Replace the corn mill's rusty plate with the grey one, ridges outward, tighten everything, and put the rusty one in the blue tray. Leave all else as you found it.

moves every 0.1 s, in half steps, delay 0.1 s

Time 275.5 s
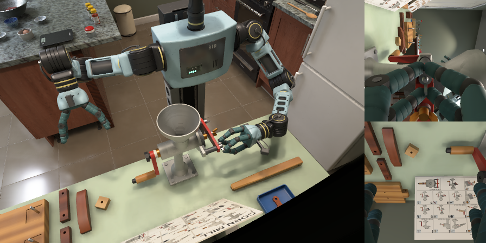C549 R418636360518587454593500537112t519434631i519566631m481566631r481434631e388638440 L529667363407501463498400504000t519505629i519492631m481495630r481508632e607675455

L503498505457500483500
L501498504511500505500
Lt499484491m500526482
hold
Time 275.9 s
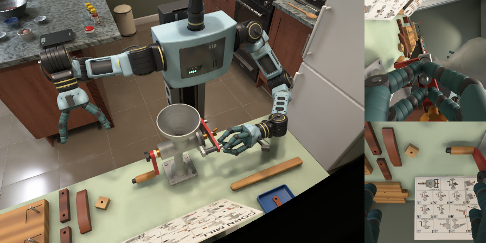C549 R418636360518587454593500537112t519434631i519566631m481566631r481434631e388638440 L529667363407501463491402520000t519505629i519491631m481495630r481509632e606677456

Li500534476r500465474
hold
Lt500490495i500520490m500517491r500479489
Lt500499499i500502499m500502499r500498499
Lt500502500i500498500m500498500r500502500
Lt500504500i500496500m500496500r500504500
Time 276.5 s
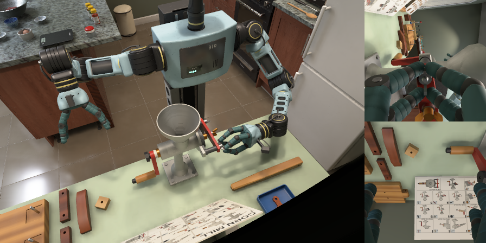C549 R418636360518587454593500537112t519434631i519566631m481566631r481434631e388638440 L529667363407501463496401510000t519507630i519492631m481492631r481508631e606676455

Lt500508500i500492499m500491499r500509499
Lt500509501i500491500m500491500r500509500
Lt500506501i500494500r500506500
Lm500497500
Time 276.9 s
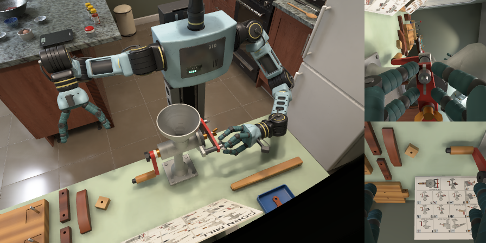C549 R418636360518587454593500537112t519434631i519566631m481566631r481434631e388638440 L529666364407501463495401510014t519515630i519485630m481485631r481515631e606676455

L507500504m500499500
L518500509
L529500515506500501500
L539498524515500506500
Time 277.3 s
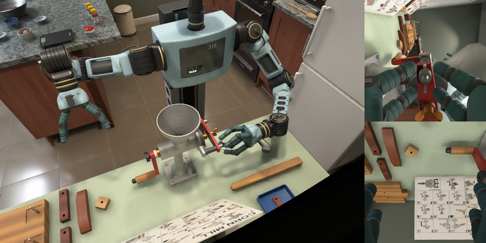C549 R418636360518587454593500537112t519434631i519566631m481566631r481434631e388638440 L531667364407501463495401510019t519517631i519482631m481482631r481518631e606676456

L538498530534500514500t500501500
L525498533558500524500
L510500535579500532500
L495500536594500537500
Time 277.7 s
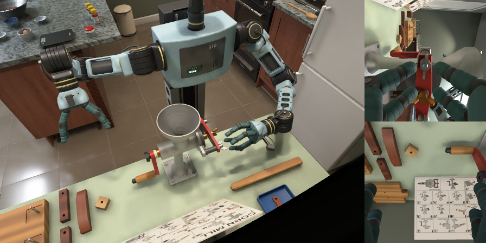C549 R419636360518587454593500537112t519434631i519566631m481566631r481434631e388638440 L536666368407501463503401490020t519518631i519482631m481482631r481518631e610675460

L489500536601500541500
L487498536605500542500
L485500535607500543500
L485500535609500543500
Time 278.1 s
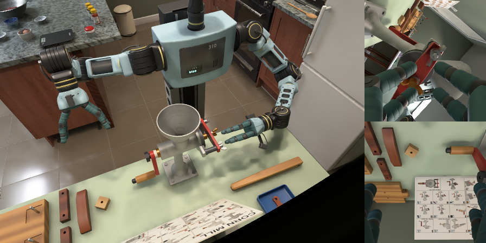C549 R418636360519587454593500537112t519434631i519566631m481566631r481434631e388638440 L534667373407500463523423441020t519518631i519482631m481482631r481518631e615672464

L485502535607500543500
L484500533601500541500
L479500528588502536500
L471500518568502527500
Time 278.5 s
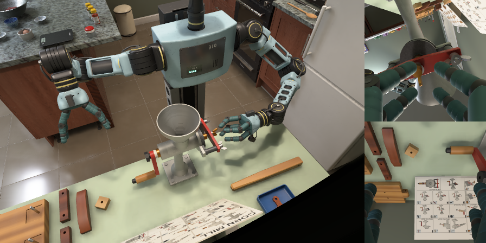C549 R418636360518587454593500537112t519434631i519566631m481566631r481434631e388638440 L531667378407500463536473411020t519518631i519482631m481482631r481518631e619667466

L468500506545502519500
L467500498524500510500
L474498496t500495500i500504500m500504500r500495500
hold
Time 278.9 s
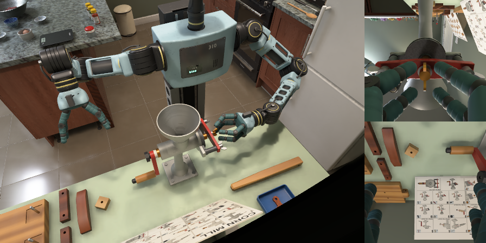C549 R418636360518587454593500537112t519434631i519566631m481566631r481434631e388638440 L526667379407500463537500407019t519518631i519482631m481482631r481518631e620666464

Lt500495500i500504500m500504500r500495500
Lt500495500i500504500m500504500r500495500
Lt500495500i500504500m500504500r500495500
Lt500495500i500504500m500504500r500495500
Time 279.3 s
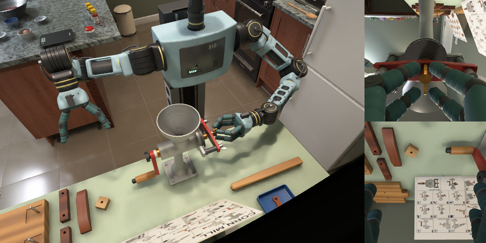C549 R418636360518587454593500537112t519434631i519566631m481566631r481434631e388638440 L525667379407500463537501407008t519511631i519487631m481487631r481511631e619666462

Lt500495500i500504500m500504500r500495500
Lt500500499i500504500m500504500r500495500
Lt500501499i500504500m500502500r500500499
Lt500494498i500505498m500506498r500493497
Lt500485494i500517491m500518491r500480489
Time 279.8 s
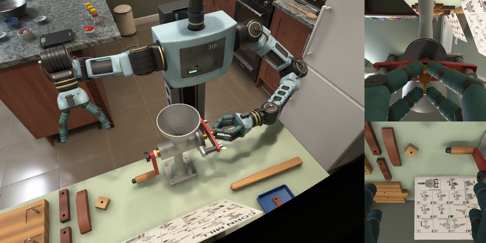C549 R418636360518587454593500537112t519434631i519566631m481566631r481434631e388638440 L525667378407500463537501407002t519509631i519491631m481491631r481508632e619666462

Lt500478488i500527482m500528482r500469480
Lt500477486i500530479m500531478r500468477
Lt500478487r500469478
Lm500530479
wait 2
L501500504491500496500
L501500504481500493500
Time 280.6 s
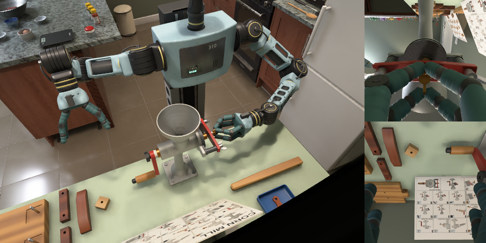C549 R418636360518587454593500537112t519434631i519566631m481566631r481434631e388638440 L525667378407500463537501407000t519506630i519493630m481493630r481506631e619666462

L501500504474500489500
L501500504472500489500
L501498504470500488500t500481489i500531479
L501498502500500500500i500532478m500528481
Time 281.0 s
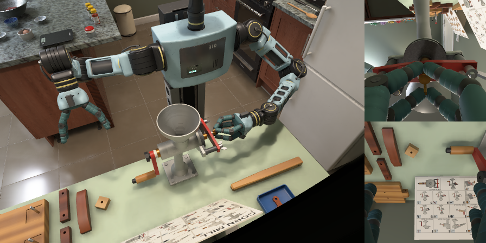C549 R418636360518587454593500537112t519434631i519566631m481566631r481434631e388638440 L525667378407500463537490408000t519504630i519491631m481494630r481508631e618667463

hold
hold
Li500533478m500527481r500466477
hold
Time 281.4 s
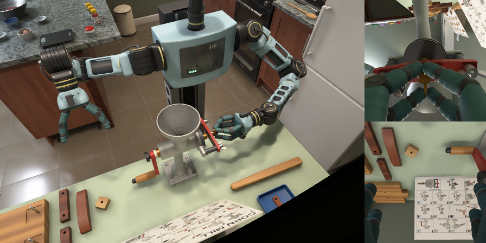C549 R418636360518587454593500537112t519434631i519566631m481566631r481434631e388638440 L525667378407500463537490408000t519504630i519491630m481494630r481508631e618667463

Lt500484490i500530480m500525483r500469479
Lt500492496i500515493m500512494r500485493
Lt500501500i500499500m500499500r500501500
Lt500503500i500497500m500498500r500503500
Lt500504500i500496500m500496500r500504500
Lt500511500i500491500m500491500r500509500
Lt500510501m500491500
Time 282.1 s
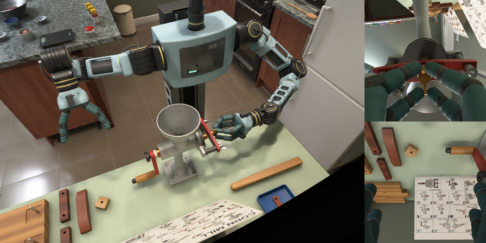C549 R418636360518587454593500537112t519434631i519566631m481566631r481434631e388638440 L525667378407500463537490408003t519507630i519488631m481492630r481510631e618667463

Li500497501r500505500
Li500501500
L511500507m500499501
L524498512i500501500
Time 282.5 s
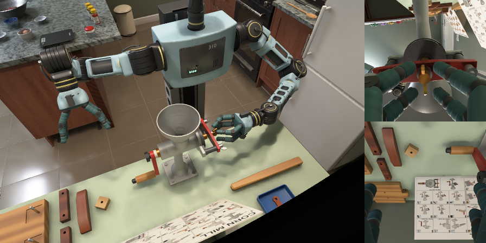C549 R418636360518587454593500537112t519434631i519566631m481566631r481434631e388638440 L525667378407500463537490408019t519517631i519482631m481483630r481518631e618667462

L552494523
L580488534t500503500i500498500m500498500r500502500
L610480546t500515500i500486500m500486500r500514500
L629472554t500515500i500485500m500485500r500515500
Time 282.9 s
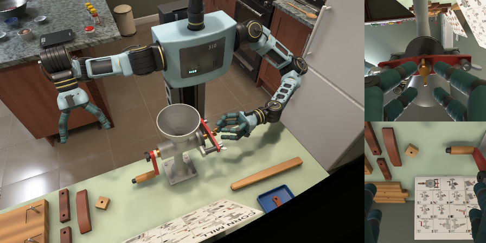C549 R418636360519587454593500537112t519434631i519566631m481566631r481434631e388638440 L531666381407500463537490408019t519518631i519482631m481482631r481518631e621665467

L625468553
L606470547
L572478532
hold
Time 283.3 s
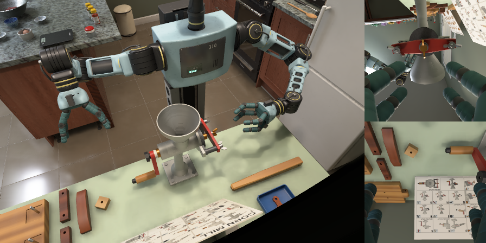C549 R419636360519587454593500537112t519434631i519566631m481566631r481434631e388638440 L548662387407501462538490408047t519532631i519469631m481469631r481531631e627657481

L517494508
hold
hold
hold
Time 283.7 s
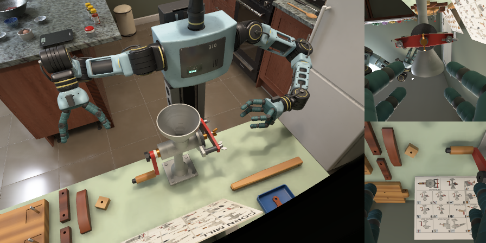C549 R419636360518587454593500537112t519434631i519566631m481566631r481434631e388638440 L555660390407500463537490408049t519533631i519467631m481467631r481533631e628655484

hold
hold
hold
hold
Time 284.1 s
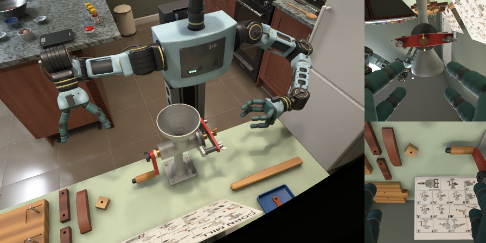C549 R419636360518587454593500537112t519434631i519566631m481566631r481434631e388638440 L555660390407500463537490408049t519533631i519467631m481467631r481533631e628655484

hold
hold
hold
hold
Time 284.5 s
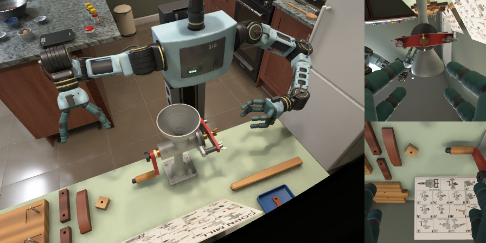C549 R419636360518587454593500537112t519434631i519566631m481566631r481434631e388638440 L555660390407500463537490408049t519533631i519467631m481467631r481533631e628655484

done
